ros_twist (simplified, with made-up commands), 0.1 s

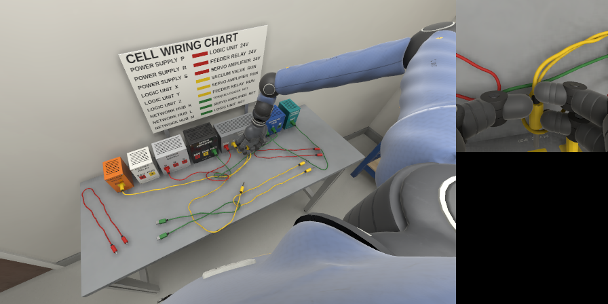R 626 -402 55, 0 17 -99, 12 98 16, 4, tips 0 -11 158, 15 11 160, -15 20 159. Base. Head -26 52. Camera 124 -42 819, 56 -27 -79, -44 -90 0

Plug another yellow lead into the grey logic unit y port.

twist: {linear: {x: 0.018, y: -0.003, z: -0.021}, angular: {x: 0.00, y: 0.00, z: 0.00}}
gripper: {position: 0.000}
thumb: {thumb_x: 0.000, thumb_y: 0.000, thumb_z: 0.000}
index: {index_x: 0.000, index_y: 0.000, index_z: 0.000}
middle: {middle_x: 0.000, middle_y: 0.000, middle_z: 0.000}
cmd_vel: {linear: {x: 0.000, y: 0.000}, angular: {z: 0.00}}
head: {pan: 0.00, tilt: 0.00}
